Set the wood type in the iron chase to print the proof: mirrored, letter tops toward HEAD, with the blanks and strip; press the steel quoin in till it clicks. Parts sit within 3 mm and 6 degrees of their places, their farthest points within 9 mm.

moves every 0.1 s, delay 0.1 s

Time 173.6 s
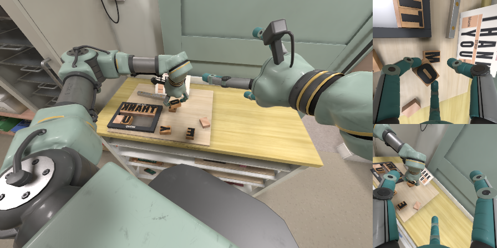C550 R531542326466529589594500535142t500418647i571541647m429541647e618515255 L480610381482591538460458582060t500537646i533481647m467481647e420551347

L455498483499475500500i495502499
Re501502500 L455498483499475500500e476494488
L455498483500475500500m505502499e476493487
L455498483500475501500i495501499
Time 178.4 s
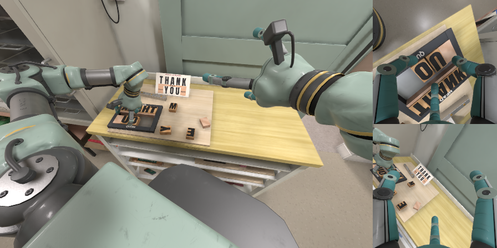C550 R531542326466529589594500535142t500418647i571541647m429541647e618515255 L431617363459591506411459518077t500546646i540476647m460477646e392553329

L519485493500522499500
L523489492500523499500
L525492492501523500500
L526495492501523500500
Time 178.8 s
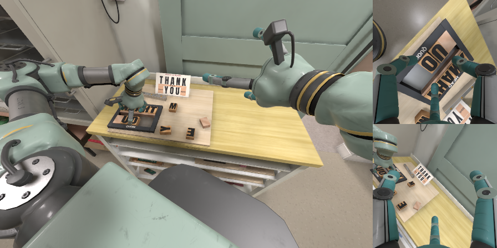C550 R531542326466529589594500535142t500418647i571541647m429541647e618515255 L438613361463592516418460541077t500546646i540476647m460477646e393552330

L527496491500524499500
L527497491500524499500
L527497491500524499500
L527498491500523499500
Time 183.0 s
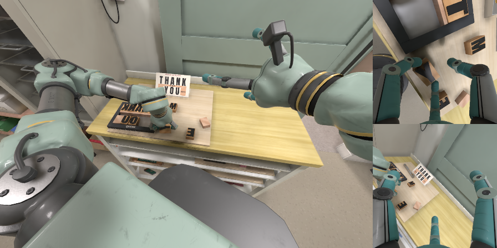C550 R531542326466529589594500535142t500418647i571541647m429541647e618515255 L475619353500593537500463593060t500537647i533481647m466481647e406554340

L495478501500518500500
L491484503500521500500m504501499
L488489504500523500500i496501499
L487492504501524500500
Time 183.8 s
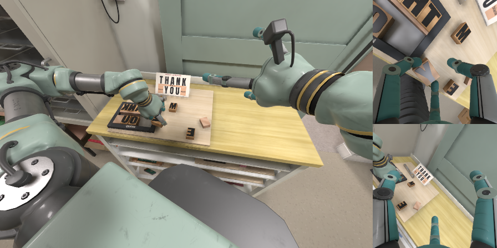C550 R531542326466529589594500535142t500418647i571541647m429541647e618515255 L468612356518593532545463581059t500537647i533481647m467481647e388552326

L485497504500524500500m505502499
L485498504500524500500
L485498504500524500500m506502499
L485498504500524500500i495502498
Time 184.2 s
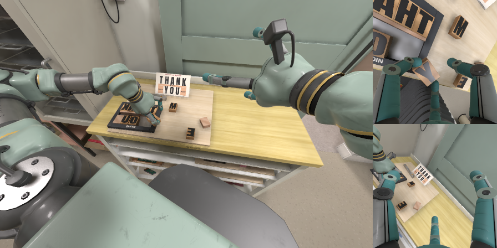C550 R531542326466529589594500535142t500418647i571541647m429541647e618515255 L463612358527593526566463565059t500537647i533481647m467482647e382552318

L485498503500524500500i494502498
L485499503500524500500
L484499503501524500500i494501499m506501499
L484500504501524500500
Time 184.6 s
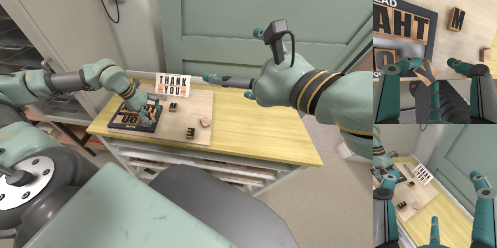C550 R531542326466529589594500535142t500418647i571541647m429541647e618515255 L458612359533593517581463545058t500537647i533482646m467482647e379552313

L484500503501524500500
L485501503500525500500m507501499
L485502503500525500500i493500499
L485503503500524500500
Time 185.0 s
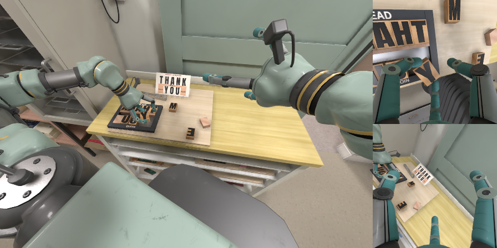C550 R531542326466529589594500535142t500418647i571541647m429541647e618515255 L453613360537593508591462520058t500537647i533482646m467482647e377552311

L485504503500524500500
L486506501500523500500i493501500
L490507501500520500500
L494507499500516500500m508500499
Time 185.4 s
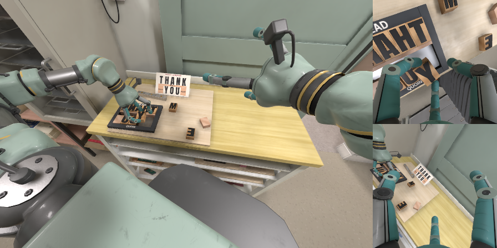C550 R531542326466529589594500535142t500418647i571541647m429541647e618515255 L448615361538593497592462495058t500537647i533481647m467482647e378552312

L498505499501510500500
Li492501498
hold
L500498499500500501500i492502498
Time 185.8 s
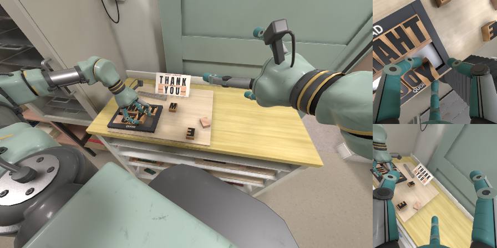C550 R531542326466529589594500535142t500418647i571541647m429541647e618515255 L448617361538592495592462487058t500537647i532481647m468481647e378552313

L500498499m508502498
hold
Li492501498
hold
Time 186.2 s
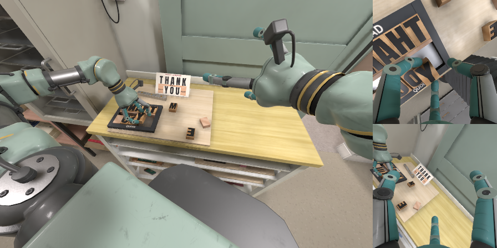C550 R531542326466529589594500535142t500418647i571541647m429541647e618515255 L448617361537593494592463487058t500537647i533482647m468481647e379552313

hold
L503499498500500499500i491501498m509502498
L504501498500500498500
L504506498
L502511499
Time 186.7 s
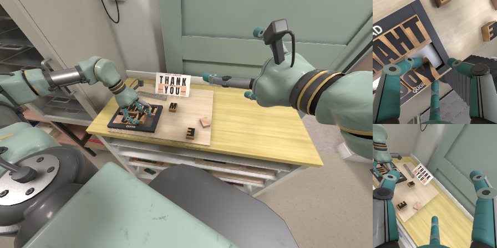C550 R531542326466529589594500535142t500418647i571541647m429541647e618515255 L449617361538592494591461487058t500537647i532482647m468482647e379552313

L501513499
L500512499
L498507499m509501498
L496503499
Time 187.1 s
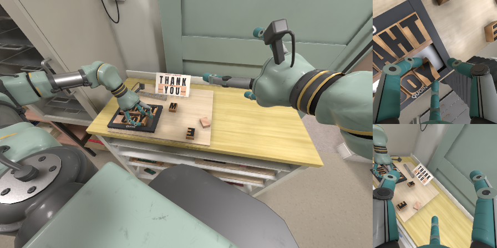C550 R531542326466529589594500535142t500418647i571541647m429541647e618515255 L449622361539592494591461487058t500537647i532482647m468482647e379553314

L494501499i490501498
L494501499
L495500499
Lm510501498
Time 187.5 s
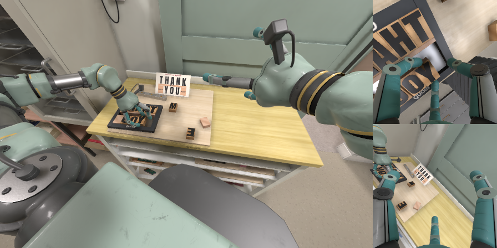C550 R531542326466529589594500535142t500418647i571541647m429541647e618515255 L447623361539592494591461487058t500537647i532482647m468482647e379553313

L498499498
Li490501497
hold
hold
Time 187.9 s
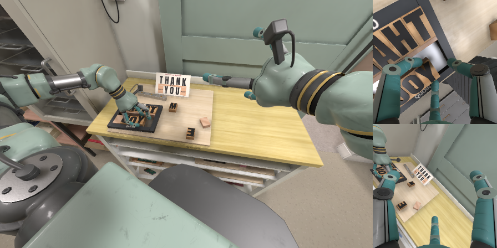C550 R531542326466529589594500535142t500418647i571541647m429541647e618515255 L446623361539592494591461487058t500537647i532482646m468482647e378553313

L500498498t500508500i497496498m502497498
L500498497t500510500i500494499m499495499
Li502493499m498494499
L500498497i502495500m497495499
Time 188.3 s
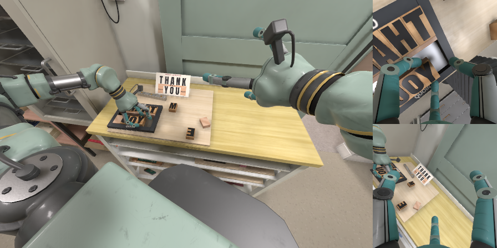C550 R531542326466529589594500535142t500418647i571541647m429541647e618515255 L446623361539592494591461487067t500544647i534478645m466479646e378553312

L500497498i503497500m496497500
L500494498i505500501m495498500
L500488499i505501501m495500501
L503480499i504502501m497501501
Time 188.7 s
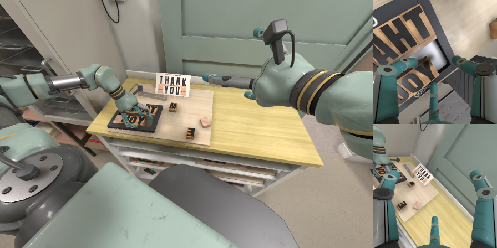C550 R531542326466529589594500535142t500418647i571541647m429541647e618515255 L446622361539592494591461487075t500546647i538475646m462475646e378552312

L513473499500497499500
L526470499500495498500
L543475499500492498500m500501500
L556482500500491498500
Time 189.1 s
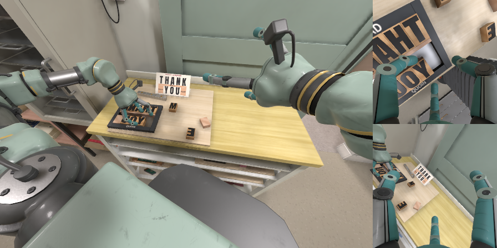C550 R531541326466529589594500535142t500418647i571541647m429541647e618515255 L451614361540592496591460491077t500546647i541477647m460476646e379552314

Re500501501 L564490499500490497500e526498535
L567495499500490497500
L567497499500490497500
L567498499500490497500
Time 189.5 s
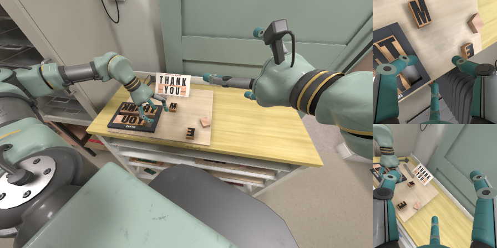C550 R531542326466529589594500535142t500418647i571541647m429541647e618515255 L472611361542591500591458501077t500546647i541477647m460477646e389551326

L566498498500490497500
L566498499501490497500
L567498499501490497500
L567499498501490497500e552502534
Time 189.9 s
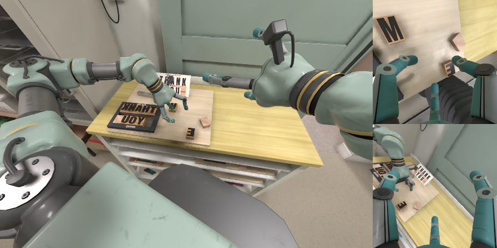C550 R531542326466529589594500535142t500418647i571541647m429541647e618515255 L494611361545589505589455511077t500546647i541477647m460477646e403552338

L565500498501490497500e555501531
L562502498501490497500
L552506499501491497500
L540510499501493498500
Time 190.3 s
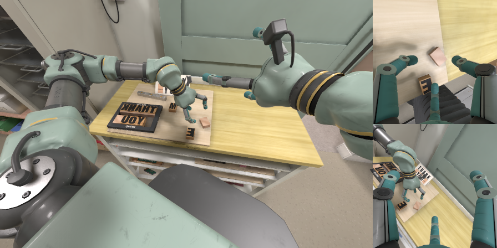C550 R531542326466529589594500535142t500418647i571541647m429541647e617515255 L516612361546588511585452521077t500546647i541477647m460477646e421553347

L523508499
L510504498500498499500
L502500499
hold
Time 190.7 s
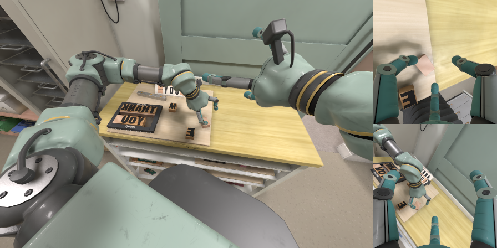C550 R531542326466529589594500535142t500418647i571541647m429541647e617515255 L524614361547587514584451525077t500546647i541477647m460477646e426555349

hold
hold
hold
L504510500t500497500i497502500m503502500
L508521501t500490498i488507498m512507498
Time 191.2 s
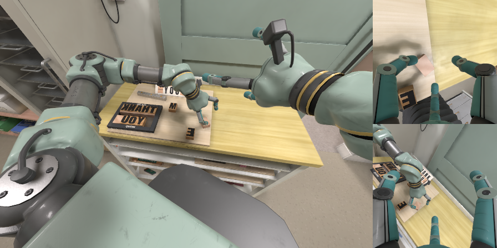C550 R531542326466529589594500535142t500418647i571541647m429541647e617515255 L524615361547587514583451525077t500546647i540477647m460477646e426555349

L508530501t500496499i495503499m505503499
L506528500t500502500i501499500m498499500
L502519499i505497501m495497501
hold
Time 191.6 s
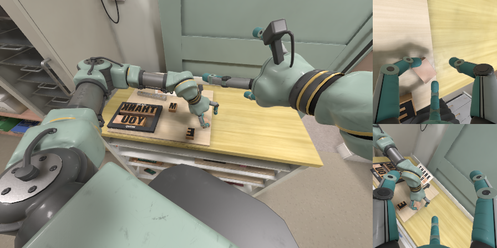C550 R531542326466529589594500535142t500418647i571541647m429541647e617515255 L526624362547587514583451525067t500543646i536480646m464479646e429561350

L500501499
hold
hold
Lt500496500i496502500m503502500
Lt500495500m504502500
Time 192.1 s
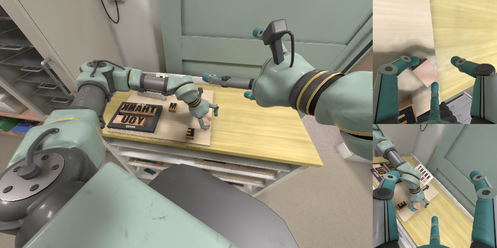C550 R531542326466529589594500535142t500418647i571541647m429541647e617515255 L526625362547587514583451525070t500544646i537479646m463478646e429561350

Li496502500m504502500
Lt500495500i496502500m504502500
Lt500494499i492505498m508505498
Lt500485496i480511494m519511494
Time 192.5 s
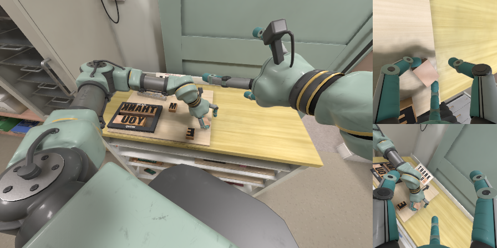C550 R531542326466529589594500535142t500418647i571541647m429541647e617515255 L526625362547587514583451525059t500537646i533481646m467481646e429561350

L500497499t500478492i471516487m529516487
L500488499t500504502i500497501m501498501
L499476499i502494501m499495502
L494463498501502501500i502493502m499493502
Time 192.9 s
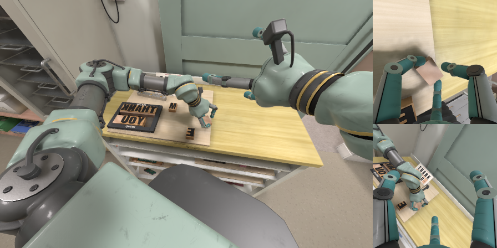C550 R531542326466529589594500535142t500418647i571541647m429541647e617515255 L526623362547587514583451525054t500532646i533484646m467485646e429560350

L484457498501505501500t500505501i499494501m501494501
L467463497500507500500i498496500m502495500
L451474498500509500500i497497500
L440486497499510500500m502499500
